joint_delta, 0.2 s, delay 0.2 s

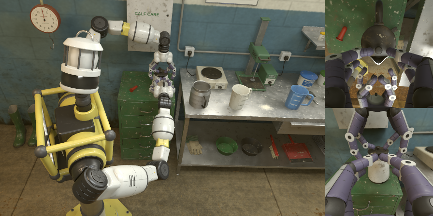R joints 51 -15 -55 76 -134 32 -98, 726 510 1015, 33 93 -14, 94 -33 0, 0, tips 29 -13 234, 29 13 235, -29 62 235, -29 -62 235. L joints -42 136 33 83 -59 77 2, 757 598 1028, 2 6 -100, 96 -29 0, 38, tips 29 35 216, 29 -29 211, -29 -86 235, -29 87 235. Torso joints 568. Camera 19 -1032 2189, 33 69 -65, 92 -38 6

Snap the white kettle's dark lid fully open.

R501500500498502499499500t500500500i500500500m500500500r500500500 L495499498501498493500509t500509509i500500500m500517500r500482500
